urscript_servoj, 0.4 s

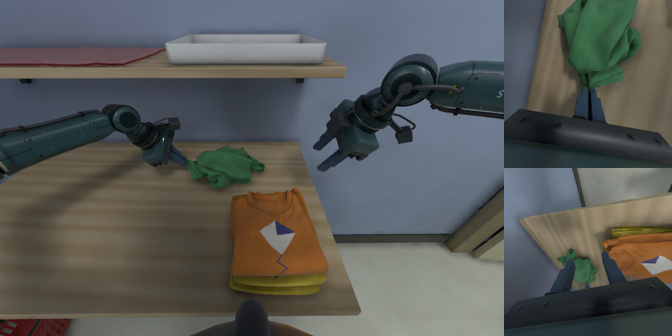R joints 121 52 -113 109 -76 59 -39, 494 -164 944, 33 34 -88, -94 1 -35, 49. L joints 89 47 -91 80 97 -56 -65, 616 218 843, 38 -38 -84, -91 0 -41, 3. Torso joints 264. Base. Head 0 38. Camera 116 0 1204, 79 0 -62, 0 -100 0
servoj([2.1174, 0.9077, -1.9653, 1.9087, -1.3188, 1.0240, -0.6766]) # right
rq_move(140) # right
servoj([1.5453, 0.8286, -1.5960, 1.4039, 1.6966, -0.9698, -1.1280]) # left
rq_move(248) # left
set_torso([0.264])
set_base([0.000, 0.000, 0.0000])
set_head([-0.0015, 0.6633])

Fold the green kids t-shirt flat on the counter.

servoj([2.1183, 0.9080, -1.9652, 1.9102, -1.3193, 1.0242, -0.6754]) # right
servoj([1.5458, 0.8300, -1.5961, 1.4065, 1.6954, -0.9685, -1.1268]) # left
rq_move(255) # left
set_base([-0.006, 0.010, 0.0000])
set_head([-0.0015, 0.6616])
